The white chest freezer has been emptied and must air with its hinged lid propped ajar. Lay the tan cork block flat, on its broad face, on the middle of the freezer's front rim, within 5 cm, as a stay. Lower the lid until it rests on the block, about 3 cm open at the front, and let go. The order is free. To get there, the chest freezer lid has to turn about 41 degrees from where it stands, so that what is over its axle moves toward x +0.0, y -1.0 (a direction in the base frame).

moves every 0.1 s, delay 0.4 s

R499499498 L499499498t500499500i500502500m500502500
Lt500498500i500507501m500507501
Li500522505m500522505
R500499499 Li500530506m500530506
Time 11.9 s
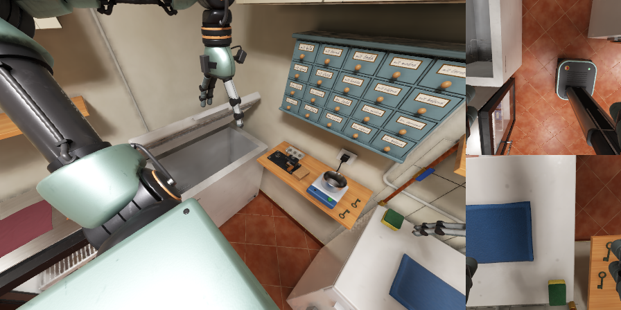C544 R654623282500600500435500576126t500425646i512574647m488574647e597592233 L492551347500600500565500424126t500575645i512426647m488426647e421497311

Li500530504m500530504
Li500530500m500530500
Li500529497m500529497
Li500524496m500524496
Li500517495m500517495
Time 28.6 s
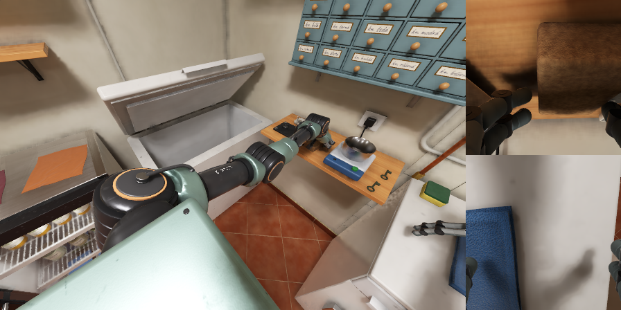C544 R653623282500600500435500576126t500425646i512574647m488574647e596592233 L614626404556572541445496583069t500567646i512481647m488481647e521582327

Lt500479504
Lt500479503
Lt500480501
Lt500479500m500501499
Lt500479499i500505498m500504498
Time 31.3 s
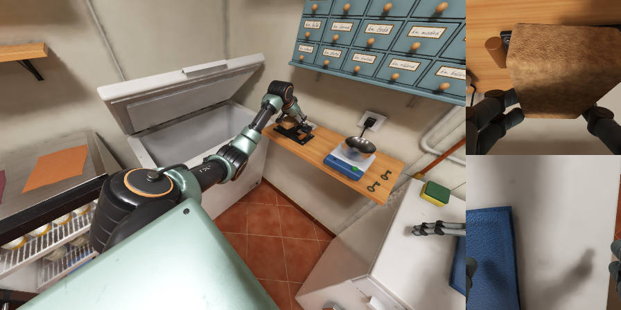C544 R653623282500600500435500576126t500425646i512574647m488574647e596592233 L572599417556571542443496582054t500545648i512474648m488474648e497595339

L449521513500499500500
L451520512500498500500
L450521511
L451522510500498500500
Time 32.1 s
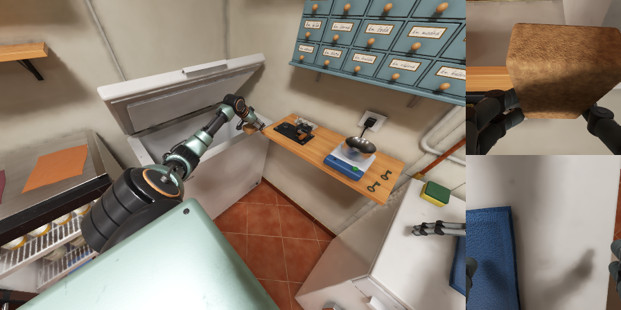C544 R653623282500600500435500576126t500425646i512574647m488574647e597592233 L527618430554571545439496579054t500545648i512474648m488474648e450598343

L454528506500497500500
L460532504500497500500
L467536502
L481533500500499500500
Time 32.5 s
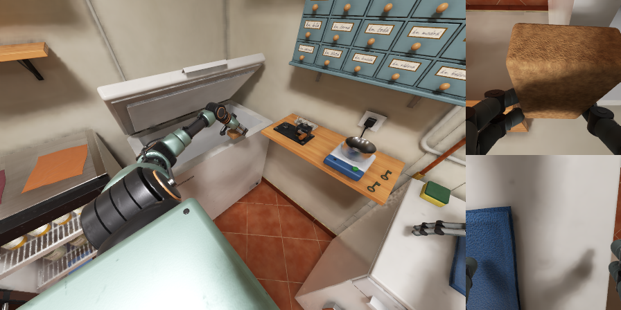C544 R654623282500600500435500576126t500425646i512574647m488574647e597592233 L508627434552572547436496577054t500545648i512474648m488474648e436593341

L493527499
L500514498
hold
hold
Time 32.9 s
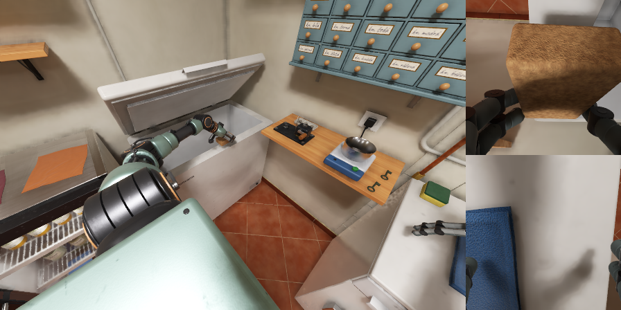C544 R654623282500600500435500576126t500425646i512574647m488574647e597592233 L493642436550572548434496575054t500545648i512474648m488474648e427590338

hold
L500498499
hold
hold
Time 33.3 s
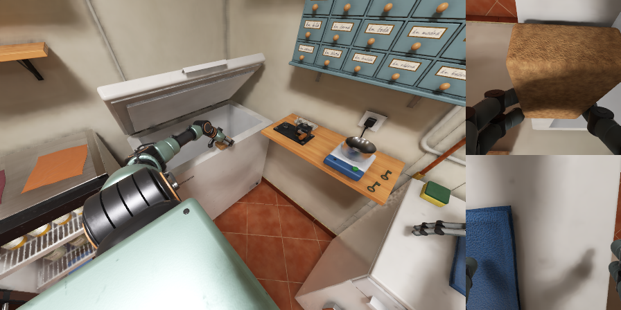C544 R654623282500600500435500576126t500425646i512574647m488574647e597592233 L492648436550572548434496575054t500545648i512474648m488474648e428594336

L500500498
L500501497
L500501497
L501501497499500500500
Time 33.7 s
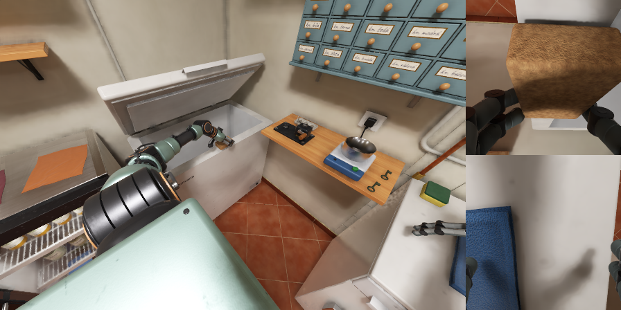C544 R654623282500600500435500576126t500425646i512574647m488574647e597592233 L492648436550572548434496575054t500545648i512474648m488474648e429594337

L501502498
L500504499
L499504499
L500498498
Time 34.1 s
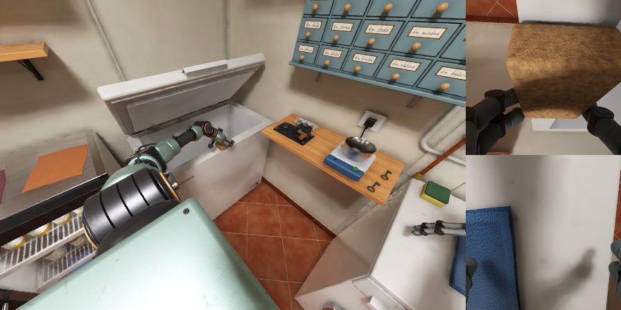C544 R654623282500600500435500576126t500425646i512574647m488574647e597592233 L492649436550572548434496575054t500545648i512474648m488474648e429594336

hold
hold
L499498499
hold
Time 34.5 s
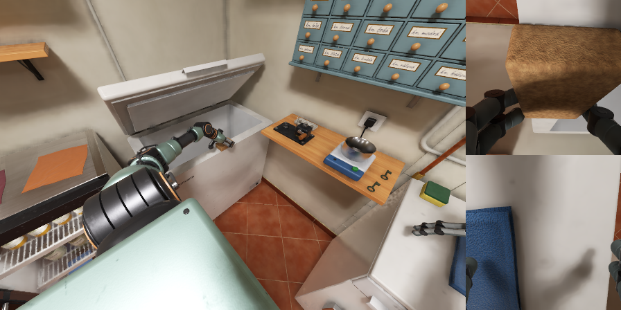C544 R654623282500600500435500576126t500425646i512574647m488574647e597592233 L493650436550572548434497575054t500545648i512474648m488474648e430596337

hold
Lt500492499i500509498m500509498
Lt500519497i500486501m500486501
Lt500518497
Lt500518497
Lt500507498i500486500m500486500
Lt500495500i500488499m500487499
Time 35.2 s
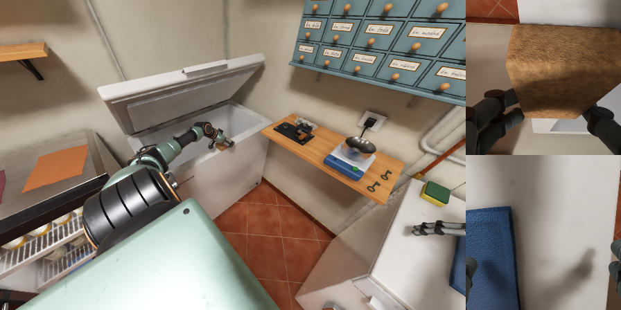C544 R654623282500600500435500576126t500425646i512574647m488574647e597592233 L493650436550572548434497575054t500545648i512474648m488474648e430595336

Lt500490501i500489499m500488499
Lt500490501i500491498m500491498
hold
Lt500497500
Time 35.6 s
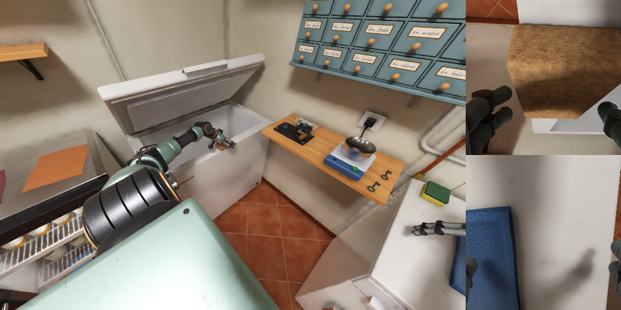C544 R654623282500600500435500576126t500425646i512574647m488574647e597592233 L492650436550572548434497575087t500564645i512459649m488460649e430595336

hold
Lm500499500
Lt500499500
hold
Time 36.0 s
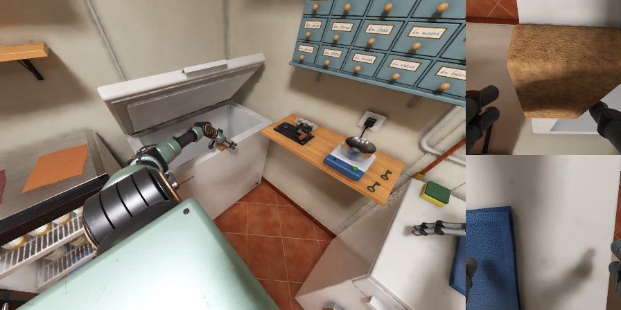C544 R654623282500600500435500576126t500425646i512574647m488574647e597592233 L492650436550572548434497575089t500554646i512448647m488448647e430595336

hold
L501498499
hold
L501498499
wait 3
L498486500t500504500i500499500m500499500
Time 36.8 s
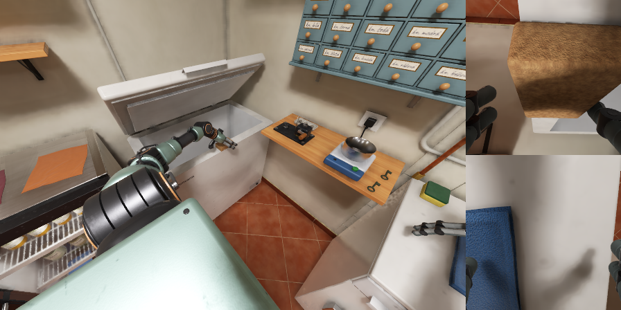C544 R654623282500600500435500576126t500425646i512574647m488574647e597592233 L493650436550572548434497575089t500552646i512446647m488446647e430596336

L496472503
L495459505501500502500
L496451507501501504500
L499446507502501506500
L502443507503501509500
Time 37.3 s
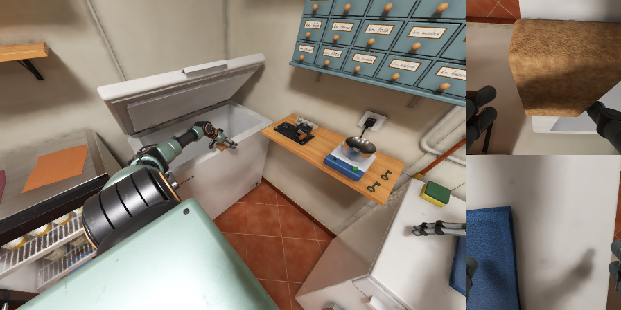C544 R654623282500600500435500576126t500425646i512574647m488574647e597592233 L492647437550572548433497575090t500553646i512446647m488446647e428592337

L503443505504500511500
L503444503504500511500
L503444501505500512500
L502445499506499512500
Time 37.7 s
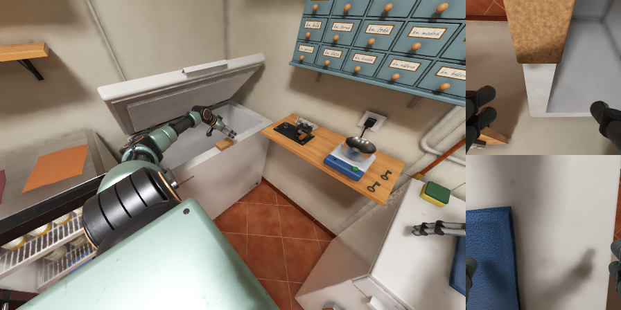C544 R654623282500600500435500576126t500425646i512574647m488574647e597592233 L492629440547574548434493575093t500556646i512446647m488445647e427585341

L502444497506499512500
L501443496506498512500
L501444494507498513500
L499445493507498513500
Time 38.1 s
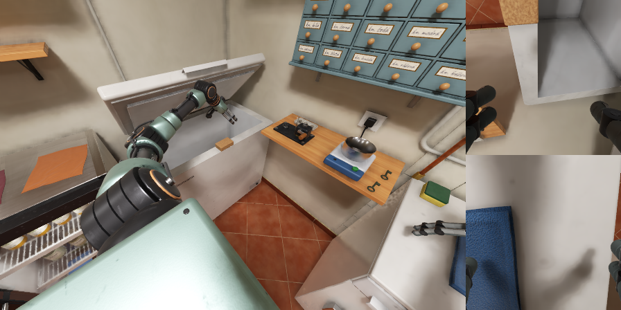C544 R654623282500600500435500576126t500425646i512574647m488574647e597592233 L492606442534578553437477574093t500556646i512446647m488445647e432581345

L496446494507497512500
L492446495507496512500
L486449500507496513500
L479453506507495512500
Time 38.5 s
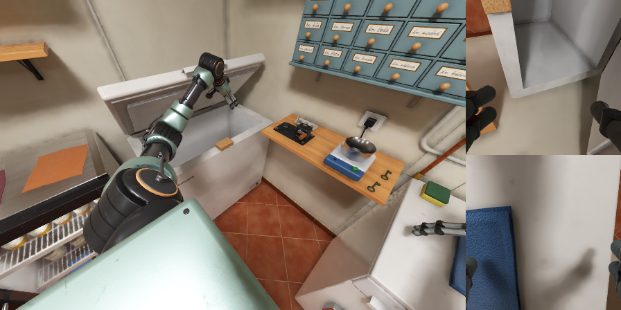C544 R654623282500600500435500576126t500425646i512574647m488574647e597592233 L493582441519577560442459570093t500556646i512446647m488445647e444579350

L472459512506494512500
L469467516504494511500
L473475515503496509500
L480483511503497507500
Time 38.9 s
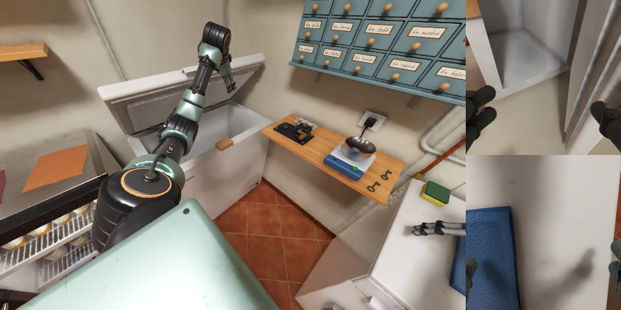C544 R653623282500600500435500576126t500425646i512574647m488574647e597592233 L489559440502573568448443563093t500556646i512446647m488445647e458574354

L489491505
L496496500
hold
hold
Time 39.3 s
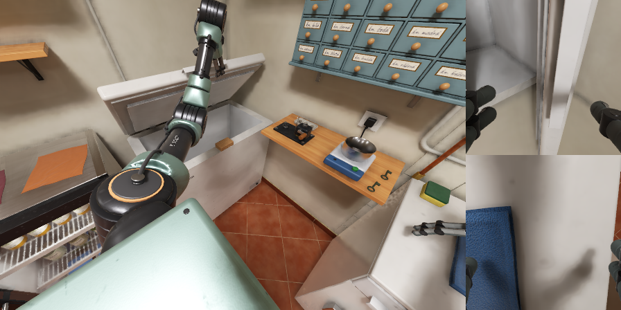C544 R653623282500600500435500576126t500425646i512574647m488574647e597592233 L477545447486568572453432556093t500556646i512446647m488445647e466565356

L498502501t500495500i500503500m500504500
L496505504t500487500i500511500m500512500
L494507506
L493507507i500511500m500512500
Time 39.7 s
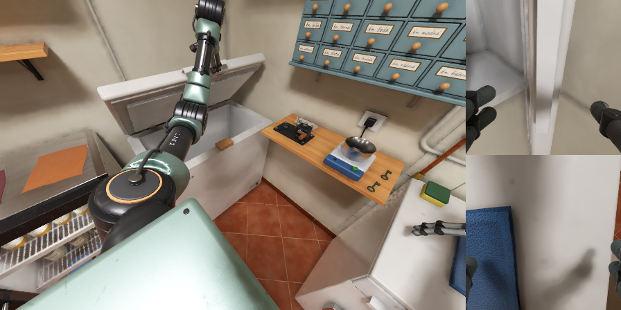C544 R653623282500600500435500576126t500425646i512574647m488574647e597592233 L474543449483566573454429554093t500556646i512446647m488445647e467564356

L494508507i500511500m500512500
L494508506t500497500i500512500m500512500
L494507505t500496500i500512500m500512500
L494506504t500492500i500512500m500512500
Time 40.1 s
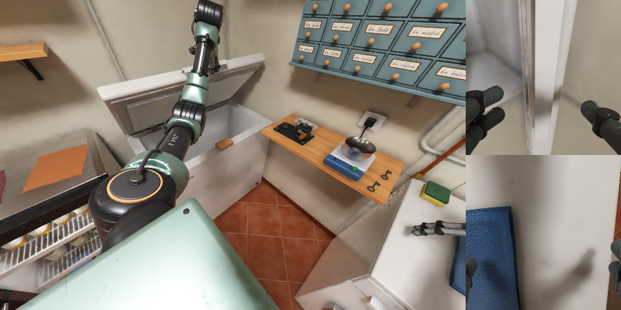C544 R653623282500600500435500576126t500425646i512574647m488574647e597592233 L472545451483566573454429554072t500545646i512455647m488455647e466564356

L495505503t500489500i500506500m500505500
L496505503t500488500i500506500m500506500
L497504502t500498500i500502500m500502500
L498502501t500495499i500507499m500507499
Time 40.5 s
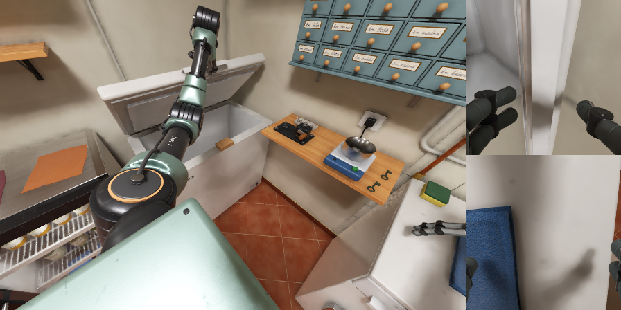C544 R653623282500600500435500576126t500425646i512574647m488574647e597592233 L469549455483566573454429554056t500541646i512467647m488468647e463565356

Lt500496500i500502500m500501500
L499499498t500492498i500505499m500504499
Lt500486496i500509497m500508497
Lt500499500i500499500m500499500
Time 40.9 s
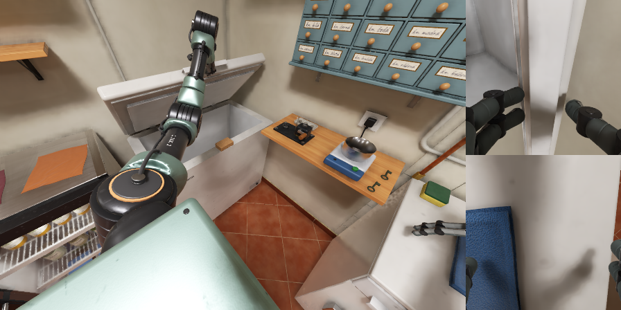C544 R653623282500600500435500576126t500425646i512574647m488574647e597592233 L468552457483566573454429554040t500531646i512474647m488475647e462565356

L500499498t500502501
L503504494501499501500
L508511488503499502500m500497501
L513519483504500503500
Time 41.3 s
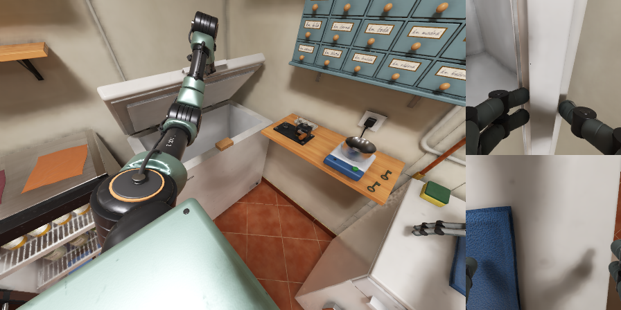C544 R653623282500600500435500576126t500425646i512574647m488574647e597592233 L468552457483566573454429554023t500521643i512481645m488481645e462566356

L517527479505501504500
L520533475506500505500t500491499
L522539473507500506500t500490498
L521541474507500506500t500488498
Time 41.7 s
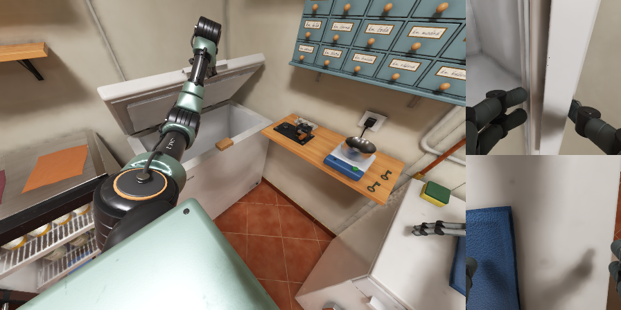C544 R653623282500600500435500576126t500425646i512574647m488574647e597592233 L469555454481563575455426551038t500532646i512476646m488476647e460569355

L520542475507500506500t500488498
L519544476507500506500t500489498
L518546477507500507500t500489498
L517547478507500507500t500490497
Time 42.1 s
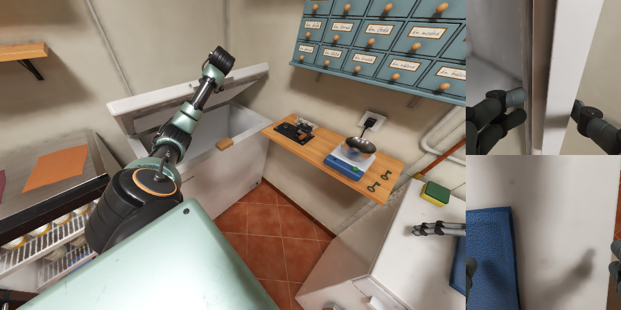C544 R654623282500600500435500576126t500425646i512574647m488574647e597592233 L478569445476554581462418543038t500531646i512476647m488476647e450583350

L516548479507500506500
L514547481507500506500
L513548482507500507500
L512548484508500507500
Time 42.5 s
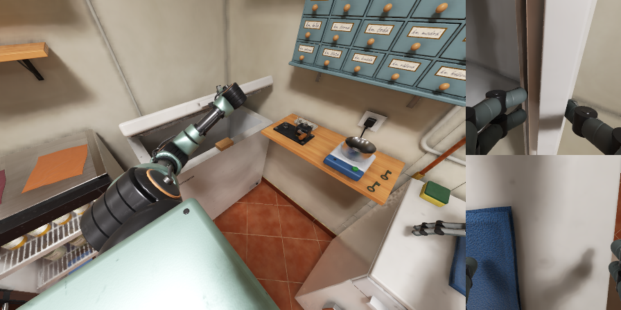C544 R654623282500600500435500576126t500425646i512574647m488574647e597592233 L485587436471541586471410533033t500526646i512476647m488476647e446596343

L511549485508500506500t500495499
L509549487507500506500
L508548489507500506500t500496499
L506544491507500506500
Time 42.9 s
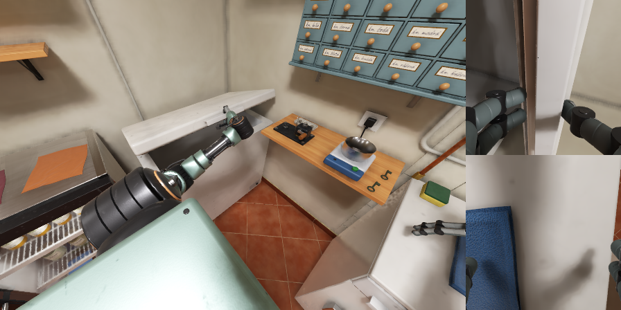C544 R653623282500600500435500576126t500425646i512574647m488574647e597592233 L491606429468529590480405523030t500523645i512476647m488476647e449612331

L505540492506500505500t500498499
L504534494505500504500
L503528495504500504500t500499499
L502522496503501503500
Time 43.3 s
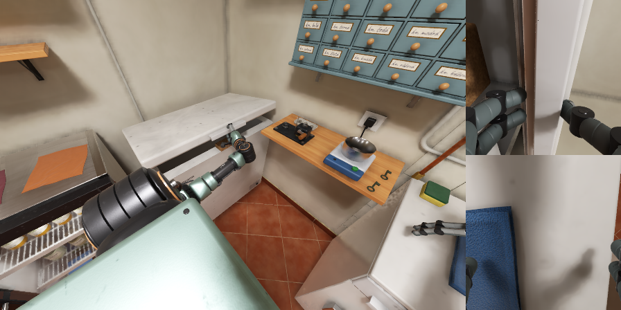C544 R653623282500600500435500576126t500425646i512574647m488574647e597592233 L495626425465515593489401512030t500523645i512476647m488476647e456623318

L501516497502501502500t500499500
L500509498
L500502499
Lt500499500
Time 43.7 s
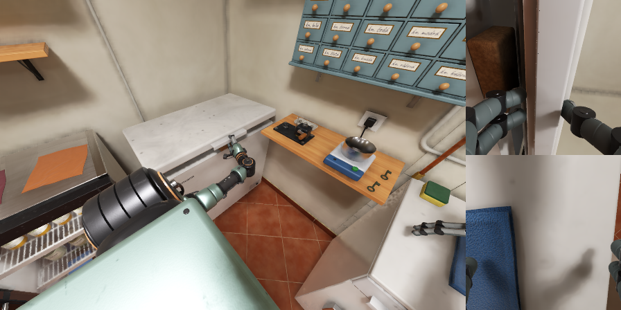C544 R653623282500600500435500576126t500425646i512574647m488574647e597592233 L496639423464507593495400505031t500524645i512476647m488476647e462627312

hold
hold
hold
Lt500500499
L499498500t500501500
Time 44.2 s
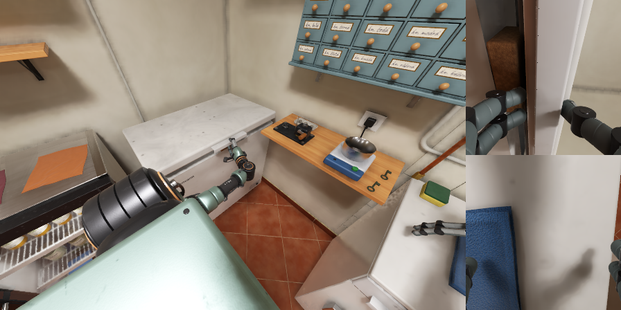C544 R653623282500600500435500576126t500425646i512574647m488574647e597592233 L496643423465505594496400504031t500524645i512476647m488476647e463628310

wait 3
L500500499501500500500
L500502499
L500504499501500501500
L500505499
L500506498501500501500t500499500
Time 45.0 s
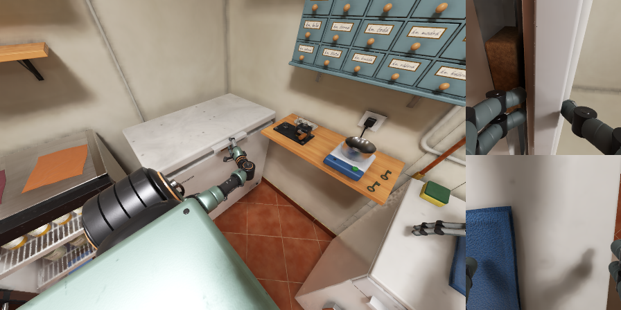C544 R653623282500600500435500576126t500425646i512574647m488574647e597592233 L496643423465505594496400504032t500525645i512476647m488476647e463628310

L500506499
L500506499
L499507499501500501500t500494499
L499508499t500492499
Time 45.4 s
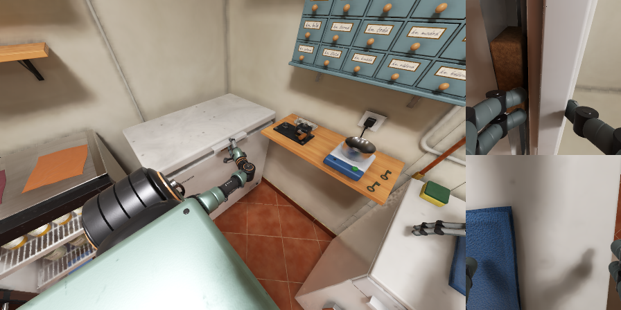C544 R653623282500600500435500576126t500425646i512574647m488574647e597592233 L496644423465503594497400503034t500527646i512476647m488476647e464628310

L500499500t500490498
L499498500t500488498
Lt500488497
Lt500489497
